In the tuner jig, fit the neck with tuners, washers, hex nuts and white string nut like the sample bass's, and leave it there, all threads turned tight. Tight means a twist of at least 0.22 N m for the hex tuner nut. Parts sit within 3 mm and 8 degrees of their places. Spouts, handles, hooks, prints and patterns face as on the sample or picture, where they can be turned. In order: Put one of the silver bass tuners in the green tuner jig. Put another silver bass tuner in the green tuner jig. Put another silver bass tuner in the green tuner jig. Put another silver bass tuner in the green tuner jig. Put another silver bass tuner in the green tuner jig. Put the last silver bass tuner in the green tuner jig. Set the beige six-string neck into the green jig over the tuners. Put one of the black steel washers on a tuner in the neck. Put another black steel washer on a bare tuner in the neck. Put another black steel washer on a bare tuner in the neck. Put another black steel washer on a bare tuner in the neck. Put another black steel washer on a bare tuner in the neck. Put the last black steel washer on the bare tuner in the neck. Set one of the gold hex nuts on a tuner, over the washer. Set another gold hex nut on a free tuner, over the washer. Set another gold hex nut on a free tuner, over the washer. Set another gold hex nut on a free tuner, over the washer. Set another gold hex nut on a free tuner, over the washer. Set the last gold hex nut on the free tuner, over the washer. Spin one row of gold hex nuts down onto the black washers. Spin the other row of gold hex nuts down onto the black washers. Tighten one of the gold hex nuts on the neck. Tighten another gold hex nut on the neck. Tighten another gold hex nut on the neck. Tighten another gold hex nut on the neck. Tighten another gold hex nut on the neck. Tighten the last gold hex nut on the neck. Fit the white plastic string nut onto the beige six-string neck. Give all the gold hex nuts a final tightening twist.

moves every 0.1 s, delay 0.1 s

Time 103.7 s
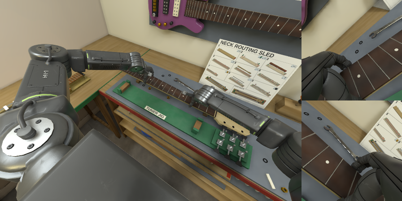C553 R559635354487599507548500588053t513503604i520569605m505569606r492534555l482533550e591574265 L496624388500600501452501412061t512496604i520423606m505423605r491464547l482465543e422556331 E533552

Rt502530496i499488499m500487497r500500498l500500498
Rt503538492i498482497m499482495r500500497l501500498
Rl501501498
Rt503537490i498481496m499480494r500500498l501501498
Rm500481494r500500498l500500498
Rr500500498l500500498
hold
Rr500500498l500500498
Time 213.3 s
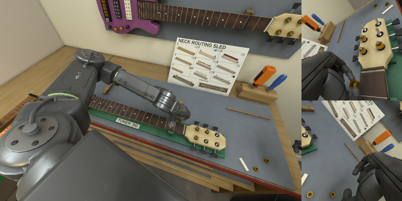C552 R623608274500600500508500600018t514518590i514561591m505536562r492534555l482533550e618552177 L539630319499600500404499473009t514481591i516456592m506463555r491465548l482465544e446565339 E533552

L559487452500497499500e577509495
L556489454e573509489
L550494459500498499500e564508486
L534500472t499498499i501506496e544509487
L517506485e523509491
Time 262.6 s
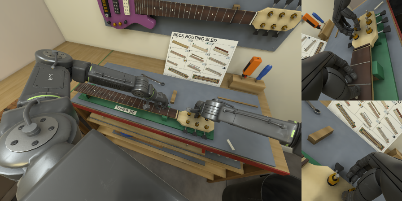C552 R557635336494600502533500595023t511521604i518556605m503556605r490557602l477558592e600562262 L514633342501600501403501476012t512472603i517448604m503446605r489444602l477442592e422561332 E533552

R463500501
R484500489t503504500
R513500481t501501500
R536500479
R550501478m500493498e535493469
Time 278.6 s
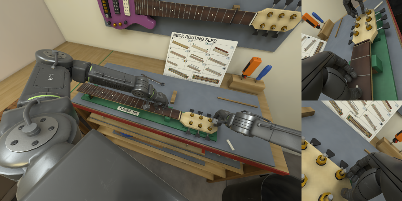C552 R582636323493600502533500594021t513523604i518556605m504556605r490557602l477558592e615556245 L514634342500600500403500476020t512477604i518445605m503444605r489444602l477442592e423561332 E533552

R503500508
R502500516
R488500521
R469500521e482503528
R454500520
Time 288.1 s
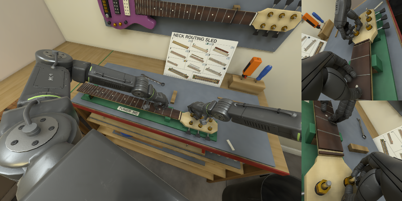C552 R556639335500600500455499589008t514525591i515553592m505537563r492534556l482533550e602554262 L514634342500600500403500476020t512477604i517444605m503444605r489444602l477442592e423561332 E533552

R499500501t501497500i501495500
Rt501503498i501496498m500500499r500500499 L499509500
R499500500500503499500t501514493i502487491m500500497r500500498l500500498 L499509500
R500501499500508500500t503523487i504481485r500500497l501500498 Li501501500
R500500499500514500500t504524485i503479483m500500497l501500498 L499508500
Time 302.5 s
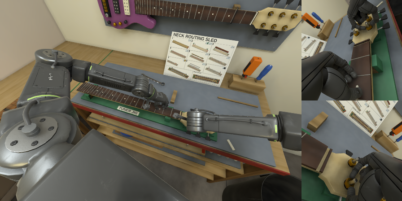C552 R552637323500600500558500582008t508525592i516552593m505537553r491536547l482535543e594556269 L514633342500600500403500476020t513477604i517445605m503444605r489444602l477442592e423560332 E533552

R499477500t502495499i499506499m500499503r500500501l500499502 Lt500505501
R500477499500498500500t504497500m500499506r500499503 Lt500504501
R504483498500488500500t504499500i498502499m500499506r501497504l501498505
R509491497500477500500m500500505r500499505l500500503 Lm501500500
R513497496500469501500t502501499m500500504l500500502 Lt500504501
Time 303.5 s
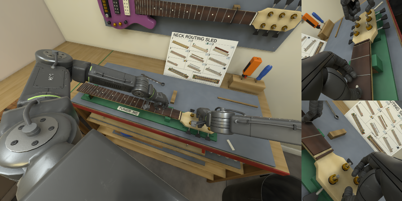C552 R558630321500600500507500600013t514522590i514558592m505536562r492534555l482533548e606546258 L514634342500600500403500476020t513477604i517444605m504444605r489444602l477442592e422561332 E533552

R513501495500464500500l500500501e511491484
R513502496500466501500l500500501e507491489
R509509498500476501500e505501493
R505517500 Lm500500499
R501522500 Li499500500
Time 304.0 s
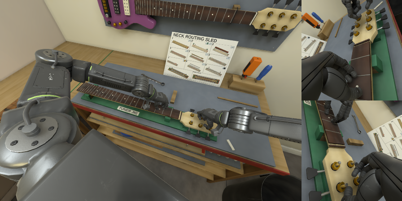C552 R563632319500600500463500593013t514522590i514557592m505536562r492534555l482533549e610542252 L514633342500600500403500476020t512477605i518443606m503445606r489444602l477442592e423560332 E533552

R500522500
R500515500 Lt500504500
hold
R500503500
L498507500t501503501m500500501
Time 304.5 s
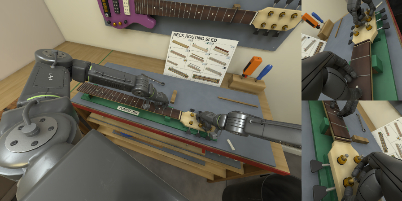C552 R563638319499600500461500592013t514522590i514557592m505536562r492534555l482533550e610549252 L514633342500600500403500476021t512478604i517444605m503445605r489444602l477442592e422560332 E533552

hold
L498508500
Li500500501
hold
R499500500
Lt501502501i500499500
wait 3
Rt501502500i501497499 Lt501502500
R500501501t501505500i501494499
Lm501500499
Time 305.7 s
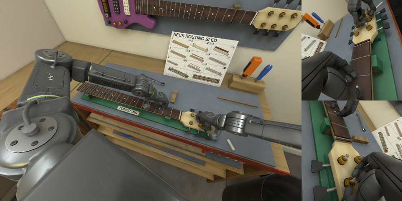C552 R563638319499600500461500592012t514522590i514557592m505536562r492534555l482533550e610549252 L514633342500600500403500476020t512477605i518444606m503445606r489444602l477442592e422560332 E533552

Rt500502500i500495500
Rt500498500i500496501 Li501500500m500499500
Ri501496501 Lt502501501
R499500500500504500500t501504498i501496498 Lt502500501
R500500499500510500500t502516493i503488491m500500498r500500498l501500499
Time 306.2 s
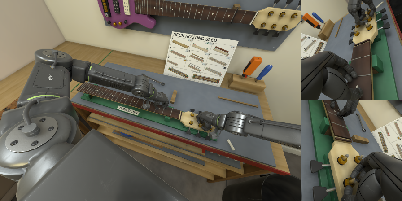C552 R563638320499600500461500592008t514522590i515549592m505536562r492534555l482533550e610549252 L514633342500600500403501476021t513478604i518444605m503444605r489444602l477442592e422560332 E533552

R500500499500517500500t503525486i504481484m500500497l501500498
R500500499500522500500t503526484i505479482r500500498 Lt501501500
R500500500500524499500t505527483i506477481m500500497r500500498l500500498 Li499500499
R500500500500525500500t505526483r500500498l500500498
R500500500500526500500m500500497r500500498e497517501 Lt500500501i499501500
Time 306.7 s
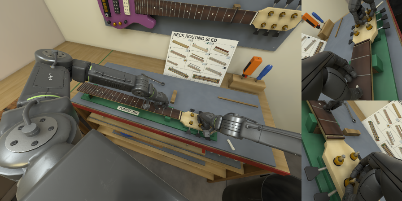C552 R563638319500600499485501599005t514525591i515550592m506536558r492534553l482533547e612557249 L514633342500600500403500476021t513477604i518444605m503444605r489444602l477442592e422560332 E533552

R500501500501526500500i506476480r500500498l500501498
R500501500500526500500
R500501500500526500500m500500498r500500498l500501498 Lm500501500
R500501500500526500500
R501501500500525499500i506476479m500501498r500501498l500501498e490510511
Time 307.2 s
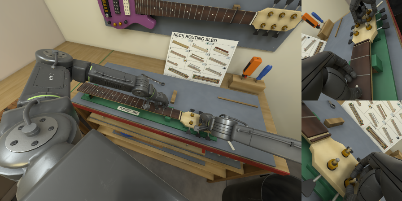C552 R563638319499600500521500598005t512526591i515550593m506536555r492534550l482535544e611563250 L514633342500600500403500476020t512477604i517444605m503444605r489444602l477442592e423560332 E533552

R501501500500520499500 Li501500500
R501501500500515499500 Lt501501500
R501501500500510500500
R501501500500508500500t509526482m500501499r500501499
R501501500500507500500 Lt501501501i500501501
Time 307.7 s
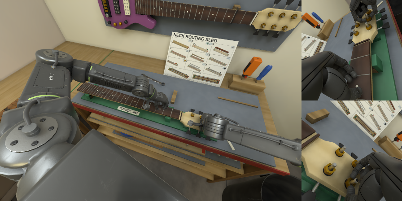C552 R563638319500600500543500590006t510526591i516551593m506537553r492535548l482535543e609567253 L514633342500600500403500476019t513477604i518444605m503445605r489444602l477442592e423560332 E533552

R501501500500507500500 Lm500499500
R501501500499507500500e496500505
R501501500499507500500
R501501500500507500500e495495508
R501501499500508500500
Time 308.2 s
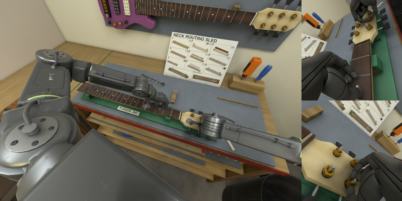C552 R563638319500600500551500586006t510526591i516551593m506538553r492536547l482535543e607567254 L514633342501600500403501476020t513477605i518445606m503444605r489444602l477442592e423561332 E533552

R501501499500508500500 Li500499500
R501501499500508500500e495497507
R501501499500507500500t511526481
R501501499500507500500e494496508
R502501499500507500500 Li499499500
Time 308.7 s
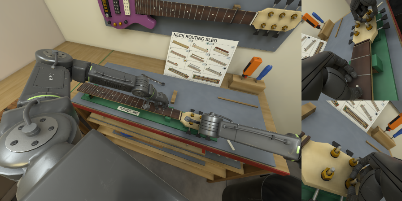C552 R563638319499600500559500581006t509526591i516551593m506538553r492536547l482535543e606566256 L514633342500600500403500476020t513476605i518445606m503444605r489444602l477442592e423560332 E533552

R502501499500508500500e494495508
R501502499500508500500 Lt501502500
R501501499499508500500e494495508
R501501499499507500500t513526481
R502501499500507500500e494497507 Lt501502501
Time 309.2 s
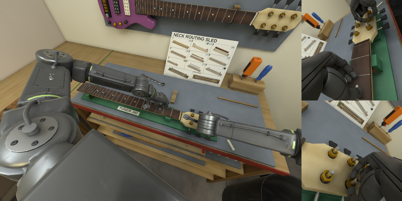C552 R563638319499600500566501575006t508526591i516551593m506538553r492536547l482535543e604564259 L514633342500600500403500476020t513477604i517445605m503444605r489444602l477442592e423560332 E533552

R501502499500507500500
R501500500500498500500e501500499
hold
hold
Li500499500
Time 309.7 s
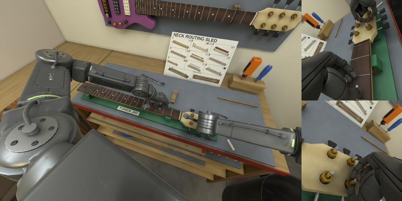C552 R563638319499600500566501575006t509526591i516551593m506538553r492536547l482535543e603563260 L514633342500600500403500476020t513477604i517445605m503444605r489444602l477442592e423560332 E533552

R500500500500501500500
hold
Rt508515492i502485491
R500499500t501500500i500499500e499496502 Li501499501
Rt500499500i500501500e498495503
Rt500498500i500502500
R500495499t501498500i500503500e499491503
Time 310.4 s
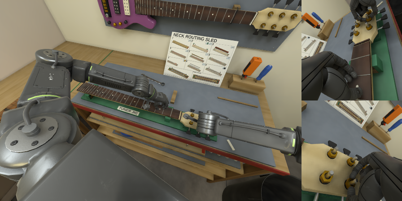C552 R563638319499600500566501575008t508525591i516551593m506538553r492536547l482535543e603562260 L514633342500600500403500476020t513477604i518445605m503444605r489444602l477442592e423560332 E533552

R500488500t501497500i500503500e499483504
R500480500t502495499i499506499m500499504r500500501l500499503e500474504 Lt500501501
R500476500t503497500i499504499m500498506r500498505
R501479501500494500500t504500500m500498506l501498505 Li500498500
R502487505500484499500i499500499m500500505r500499503l500499503
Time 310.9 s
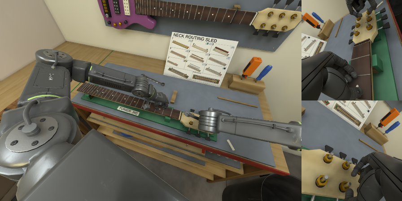C552 R563632319499600500567500575015t511520591i515557592m506536557r492534550l482534545e603556261 L514634342500600500403500476020t513477605i518445605m503444605r489444602l477442592e423560332 E533552

R504494509500475499500t502501499m500500504r500500502
R505499511500469499500r500500502l500500501e511490488
R505500512500467500500l500500501e510490488
R505500512500467500500r500500502l500500501e510488488
R505500512500467501500l500500501e507489491 Lt500503500
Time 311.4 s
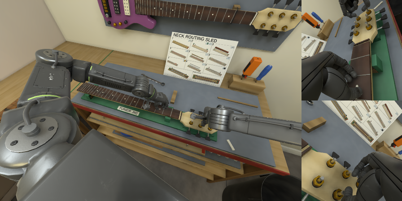C552 R564630323500600500535500594013t514521590i514557591m506536562r492534554l482533548e606551257 L514633342500600500403500476020t513476605i518444605m503444605r489444602l477442592e423560332 E533552

R505500512500467501500l501499501e505486493
R505500511500467501500r500500501 Li499499501
R505501511500466500500e500489499 Li499499501
R504500511500466500500e498489501
R504501511500466500500e492487508 Lt501501501
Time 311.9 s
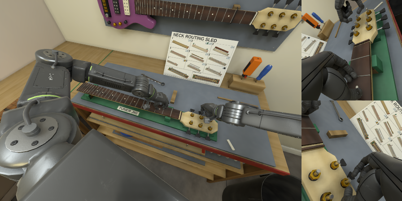C552 R566630328500600499489501599013t514521590i514557591m506536562r492534555l482532550e608545255 L514633342500600500403501476020t512478604i517445605m503444605r489444602l477442592e423560332 E533552

R503504511501472501500e491493510
R502512508e495507507
R501520505e501522501 Li500498501
R501524501501498500500e504530498 Lt502501501i500498501
R501519500e504527495
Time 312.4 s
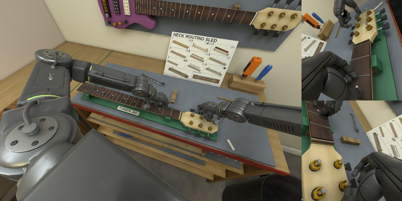C552 R567634331500600500460500592013t514521590i514557591m506536562r492534556l482532550e606545257 L514633342501600500403501476020t512477604i517445606m503444605r489444602l477442592e423560332 E533552

R500512499 L498508500i500497500
R500505500
hold
hold
hold
R500501500t501505500i501495500
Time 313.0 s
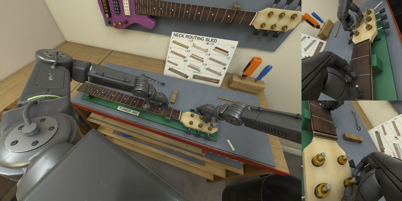C552 R567638331500600500460500592013t514521590i514557591m506536562r492534556l482532550e607552256 L514633342500600500403500476020t513476605i517444605m503444605r489444602l477442592e423560332 E533552

hold
R499501500i501495500 Li501499501
R499501500t500498500i500495500
Rt500497500i500495500
Rt500499500i500500499 Lt501502500
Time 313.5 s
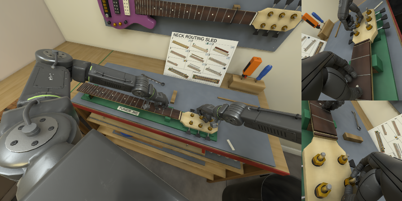C552 R567639331500600500460500592008t514523591i515551592m506536562r492534556l482532550e607553256 L514633342500600500403500476020t513477605i518444606m503444605r489444602l477442592e423560332 E533552

R500501499500505500500t501511496i502492495m500500499r500500499 Li500498500
R500500499500510500500t502521490i504484488m500500497r500500497l500500498
R500500499500517500500t503525485i505479484
R500500499500521500500t504524485i505478483m500500497l501500498
R501500499500525500500t505525484i506477482m500500497r500500498l501501498
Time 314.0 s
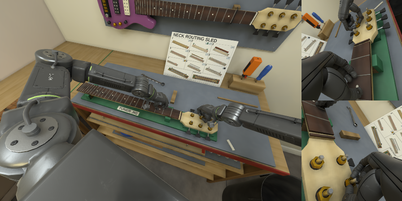C552 R567639331500600500471500596006t513525590i515550591m506536559r492534553l482532548e608555255 L514633342500600500403500476020t513477604i518444605m503444605r489444602l477442592e422560332 E533552

R501500500500526500500r500500498
R501500500500526500500m500500497r500500498l500500498
R501500500500526499500e496514502 Lt500501501i499499500
R501501500500526499500t506525483i506476481m500500497r500500498l500500498 L499509499
R501501500500525500500
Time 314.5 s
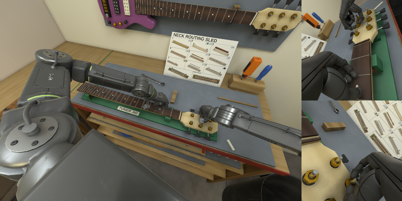C552 R567639331500600500506500600005t512526591i515550592m506536555r492534550l483533545e609563253 L514633342500600500403500476020t513476604i518444605m503444605r489444602l477442592e423560332 E533552

R501501499501521500500 L499508500i500500501
R501501500500516500500m500501499r499501498l500501499
R502501500500512500500
R502501499500510500500 Lt501502501
R502501499500509500500e496500505
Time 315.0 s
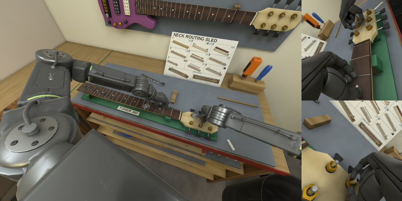C552 R567638331500600500531500595006t510526591i516551592m506537553r491534548l482534543e607567255 L514633342501600500403501476020t513477604i518444606m503444605r489444602l477442592e423560332 E533552

R502501499500509500500t510525482m500501500r500501499l500501499
R502501499500508500500
R502501499500508500500
R502501499499508500500
R502501499499507500500 Lt500503501
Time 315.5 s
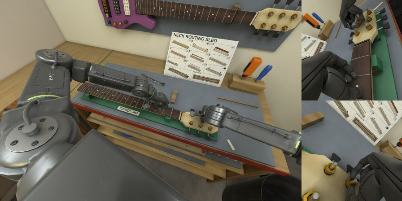C552 R567638331500600501541499591006t509526591i516551592m506538553r491535547l482535543e606567256 L514633342501600500403501476020t513476605i518444606m503444605r489444602l477442592e423560332 E533552

R502501499499507500500
R502501499500507500500
R502501499500507499500
R502501499500507500500t511525481i505476481r500501500 Li500500499
R502501499500507500500
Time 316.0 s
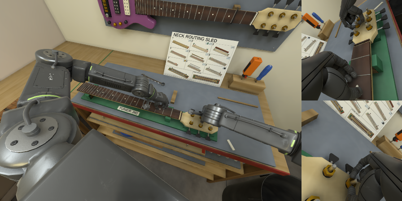C552 R567638331500600500549500587006t509526591i516551592m506538553r491535547l482535542e604568257 L514633342500600500403501476020t513476605i518444606m503444605r489444602l477442592e423560332 E533552

R502501499500508500500 Lt500504500
R502501499500508500500
R502501499499508500500t513525480
R502501499499511500500e493496509 Li500500501
R502501498499515500500e490493513
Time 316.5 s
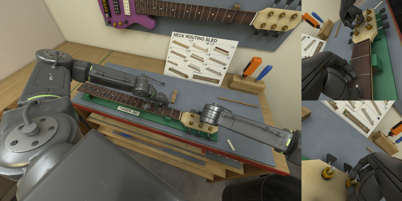C552 R567638330500600500557500582006t509526591i516551592m506538553r492536547l482535542e603569258 L514633342500600500403500476019t513477604i518445605m503444605r489444602l477442592e423560332 E533552

R502501498500519500500e488488516 Lm500500501
R501501498500520500500e487489516
R501500500500495500500e503503496 Li500498501
hold
Lt500502501
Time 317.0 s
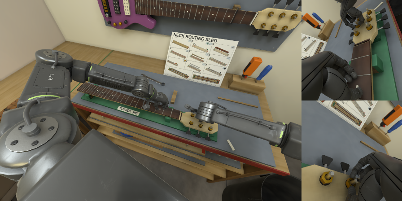C552 R567638330500600500567500574006t509526591i516551592m506538553r492536547l482535542e600566262 L514633342501600500403501476020t513477604i518446605m503445605r489444602l477442592e423560331 E533552

hold
R500500500 Li500497501
Rt508516491i502485491 Lt500502501i500496501
R500499500t501502499i500498499e499496502
Rt500499500i500501500e499494503
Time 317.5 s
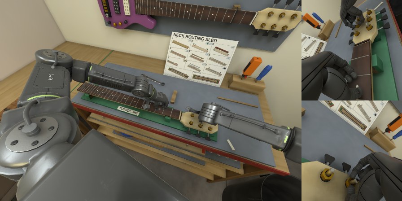C552 R567638330500600500562500579006t510526591i516551592m506538553r492536547l482535542e602568260 L514633342501600500403501476019t513477604i518446605m503444605r489444602l477442592e423560332 E533552

Rt500498500i500502500
R500496500t500498500i500503500 Li500496501
R500488500t500497500i500503500 Lm500499500
R500481500t502495499i500505499m500499503r500500501l500499501 Li500495501
R500476500t503497499i499504499m500500505r500498505l500498504
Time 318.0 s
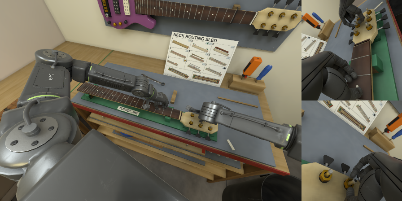C552 R567636330500600500562500578011t510522592i516554592m506538553r492536547l482535543e602566260 L514633342501600500403501476019t513477604i518446605m503444605r489444602l477442592e423560332 E533552

R502478497500495500500t504499499m500500505r500499504l500499503 Lt500502501
R505486490499483500500t503501500m500500505l501499505e517485484
R508494483499471500500i499500500m500499504r500498503e524485474 Li500495500
R510499478499464500500m500499503r500498503l500500503e528486466
R511500477500461500500t500501500m500499502e527486464 Lm500501500
